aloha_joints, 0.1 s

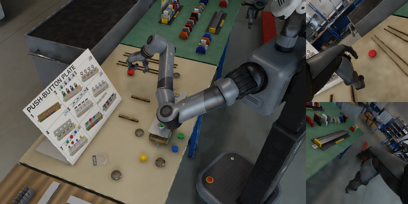R joints 75 120 -72 123 -106 77 -100, 441 -430 153, 0 0 -100, 58 -82 0, 96, tips 17 -13 122, 29 106 123, 6 107 125, -18 107 121. L joints 29 58 -24 117 33 -96 68, 591 308 95, 1 0 -100, -87 -49 0, 39, tips 17 -9 115, 27 -84 117, 6 -44 74, -13 -40 67. Torso joints 619. Base. Camera -302 1004 991, 53 -47 -71, -67 -74 0
[0.514, 1.007, -0.419, 2.039, 0.577, -1.668, 1.190, 0.40, 0.017, -0.009, 0.115, 0.027, -0.084, 0.117, 0.006, -0.044, 0.074, -0.013, -0.040, 0.067, 1.310, 2.097, -1.251, 2.139, -1.845, 1.343, -1.741, 1.00, 0.017, -0.013, 0.122, 0.029, 0.106, 0.123, 0.006, 0.107, 0.125, -0.018, 0.107, 0.121, 0.619, 0.000, 0.000, 0.000]

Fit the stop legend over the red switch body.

[0.555, 0.992, -0.436, 1.880, 0.561, -1.601, 1.161, 0.41, 0.017, -0.009, 0.115, 0.027, -0.083, 0.116, 0.006, -0.044, 0.074, -0.013, -0.040, 0.066, 1.310, 2.096, -1.251, 2.138, -1.845, 1.343, -1.741, 1.00, 0.017, -0.013, 0.122, 0.029, 0.106, 0.124, 0.006, 0.107, 0.125, -0.018, 0.107, 0.121, 0.619, 0.000, 0.000, 0.000]
